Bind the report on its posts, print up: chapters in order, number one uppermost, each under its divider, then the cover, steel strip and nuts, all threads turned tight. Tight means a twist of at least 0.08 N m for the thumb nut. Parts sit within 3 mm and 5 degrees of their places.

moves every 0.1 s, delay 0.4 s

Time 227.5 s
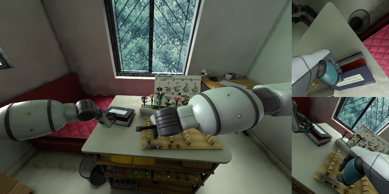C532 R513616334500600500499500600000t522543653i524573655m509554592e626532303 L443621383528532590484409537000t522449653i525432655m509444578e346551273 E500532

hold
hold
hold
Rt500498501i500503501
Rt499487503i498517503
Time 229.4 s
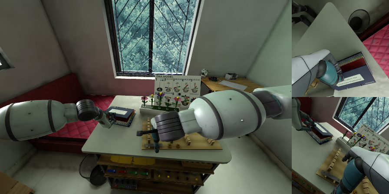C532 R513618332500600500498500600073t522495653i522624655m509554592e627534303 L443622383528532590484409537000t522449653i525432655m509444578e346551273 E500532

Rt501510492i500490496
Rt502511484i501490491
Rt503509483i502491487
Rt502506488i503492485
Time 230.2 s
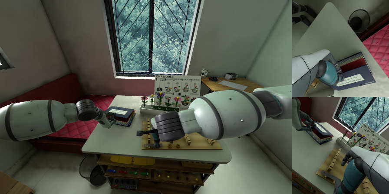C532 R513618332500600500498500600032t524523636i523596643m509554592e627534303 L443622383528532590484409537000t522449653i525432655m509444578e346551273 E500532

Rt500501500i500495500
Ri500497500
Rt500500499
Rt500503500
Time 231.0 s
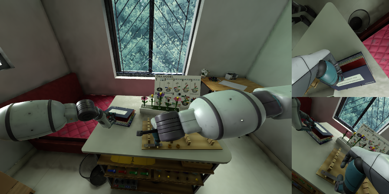C532 R513618332500600500498500600014t524533633i526580635m509554592e627534303 L443622383528532590484409537000t522449653i525432655m509444578e346551273 E500532

Rt501506498i501494498m500499496 Lt499500500i500501500
Rt500500501i500502501m500500501 Lt500501500i500499500
hold
Lt501501500i500500499
Rt500499500 Li500499500
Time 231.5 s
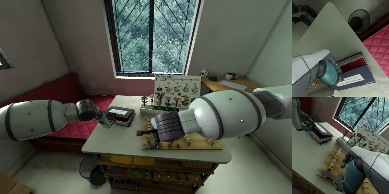C532 R513618332500600500498500600010t524536633i526578635m509554592e627534303 L443622383528532590484409537000t522449653i525432655m509444578e346551273 E500532

Lt501505500i499495500m500500501
Lt500507500i499494500m500499504
Lt500505500i499495500m500502508
Li500496500m500502510
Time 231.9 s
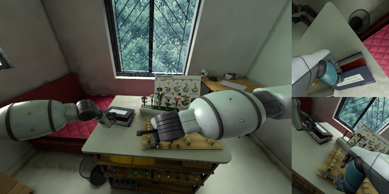C532 R513618332500600500498500600010t524536633i526580636m509554593e627534303 L443622383529532590484409537000t521451653i525430655m509444578e346551273 E500532

L500501499499500500500i500498500
L499501498498500500500m500499504
L499500495495500501500i500501500m500500503
L498500492492500502500i500502500
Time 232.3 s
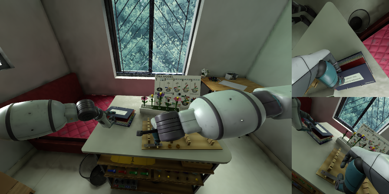C532 R513618332500600500498500600011t524536633i526580636m509554593e627534303 L443622383529532590484409537003t521457653i524424655m509444583e346551273 E500532

L498501491490500503500
L497502490490500503500i500502500m500500501
L498500491491500502500t500499500i500503500
L499500493492500502500t500498499i500503499
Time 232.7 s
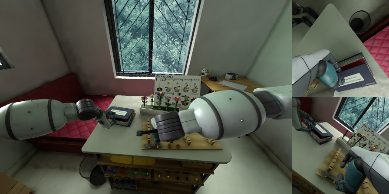C532 R513618332500600500498500600011t524536633i526580636m509554593e627534303 L443622382528535589484410541004t522457653i524422655m509445591e346551273 E500532

L499497495494500502500t500490497i501509497m500500498
L500491498t499500500i500501500m499500500
L500486500499500500500t500498500i500502500
L500485500t501493498i501508498m500500497
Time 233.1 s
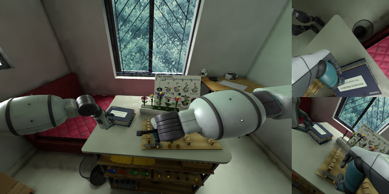C532 R513618332500600500498500600011t524536633i526580636m509554593e627534303 L442623377527548583488416553002t522457653i524424655m509446592e347548275 E500532

L500489500t502483494i503517494
L500494500t499506502i499495502m500500502
Li499493502
Lt500507502m500500503
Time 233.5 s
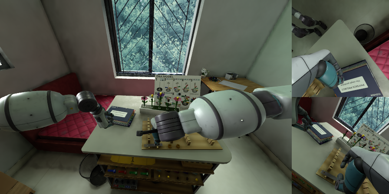C532 R513618332500600500498500600011t524536633i526580636m509554593e627534303 L441620376526553581489419557000t521454652i524428654m508446592e347547275 E500532

hold
hold
R500501500
hold
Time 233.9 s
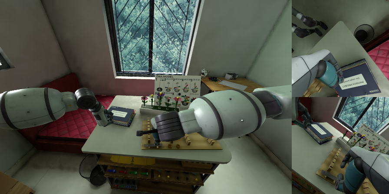C532 R513618332500600500498500600011t524536633i526580636m509554593e627534303 L441617376526554580489419557000t521454653i524429655m508446592e347546275 E500532

hold
hold
hold
hold
hold
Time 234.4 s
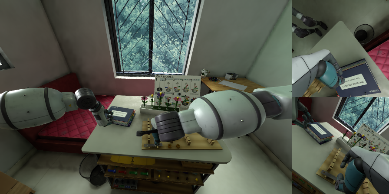C532 R513618332500600500498500600011t524536633i526580636m509554593e627534303 L441617376526553580489419557000t521457653i524427655m509446593e347546275 E500532

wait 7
R500505501500501500500 L505501501502500500500
R499511502 L511502502506500499500e502499503
R499520503 L520504503510499498500
R499526504e495515504 L526504504513498497500
R500528503e494513504 L529506505515498497500
R500527502 L527507505515498497500
R500525500 L521508502511499497500
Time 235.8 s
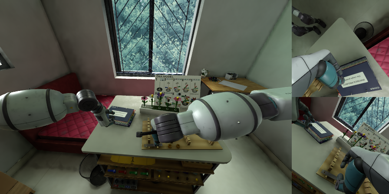C532 R513621333500600500499500600011t524536633i526580636m509554593e626536304 L445617377526548584488416552000t521457653i524427655m509446593e347546276 E500532

R500522500 L513508501507500498500
R500518500 L506507500
R500514500e496506502 L502505500
R500509500
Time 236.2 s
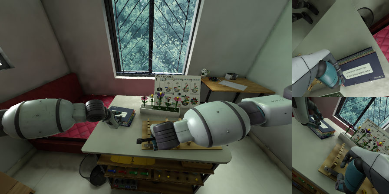C532 R513633334500600499499501600011t524536633i526580636m509554593e624542305 L457619379525529592483407534000t521457653i524427655m509446593e350551280 E500532

R500505500
hold
hold
hold
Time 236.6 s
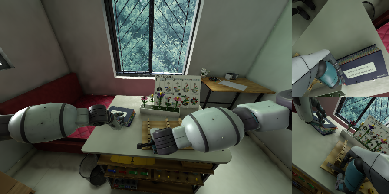C532 R513640334500600500499500600011t524536633i526580636m509554593e623548306 L459621379526525593482406530000t521457653i524427655m509446593e351555281 E500532

R500501499
R500500499i499500501
R500499500
R500498500t500502500i500499500
Rt500505500i501495500
hold
Ri501495500
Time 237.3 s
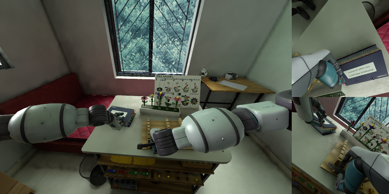C532 R513641334500600500499500600011t524536633i526580635m509554593e623548306 L459621379526525593482406530000t521457653i524427655m509446593e351555281 E500532

Rt500502500i500496500
Rt500498500i500499500
Rt500505497i501493496m500500498
Rt502514493i503486492m500499496
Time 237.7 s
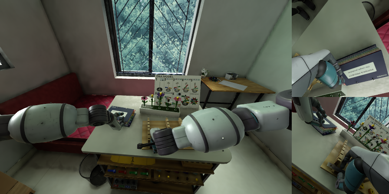C532 R513640334500600500499500600005t524540633i527576636m509554593e623548306 L459621379526525593482406530000t521457653i524427655m509446593e351555281 E500532

Rt503520490i504482489
R500497500t503518491i503484491m500500496
R500496500t503517493i503486494m500500496
R500492500t502514493i501491497m500500496
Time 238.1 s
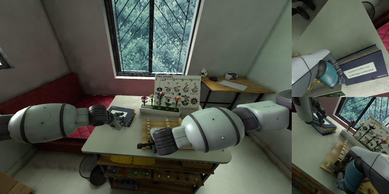C532 R513640334500600500499500600003t524540633i527573635m509554592e623548306 L459621379526525593482406530000t521457653i524427655m509446593e351555281 E500532

R500486500t502511494i498495499m500500496
R500478500t503507496i498497500m500500496e501484499
R500473501t502505499i501495499m500500496
R498470503t501501502i501496500m500501497
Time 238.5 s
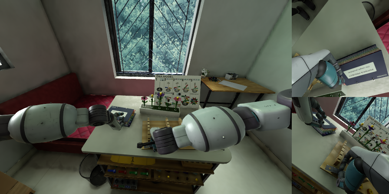C532 R513638334500600500499500600000t524544632i531566630m509554587e623547306 L459621379526525593482406530000t521457653i524427655m509446593e351555281 E500532

R494469507t500499502i500498500m500501498
R486474519500498500500t500498502i499500500m500502498e491481506
R478480532500496500500t500497502i500501500m500501501e482483511
R472484540500495500500t500500501i500499499m500500503e475487515
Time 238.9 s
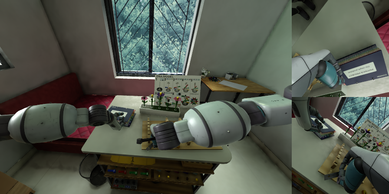C532 R513630334500600500499500600000t525550629i528565633m509554582e625541305 L459621379526525593482406530000t521457653i524427655m509446593e351555281 E500532

R470485543500495500500t500499502i500504501m499499512e474490516 Le500502500
R470486542500495500500t500497501i499506501e473494515
R470483543501495500500e473491514
R470486542501495501500m500500503e471495514
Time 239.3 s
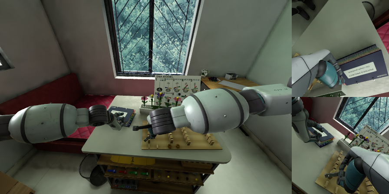C532 R507619342500600500496500600000t524548632i528566635m509556579e621535308 L459621380526525593482406530000t521457653i524427655m509446593e351555281 E500532

R469485543501496501500e471493513
R470487543500496500500e470498513
R469485543501496501500m500500501e469497512
R468491541501499501500e464500513
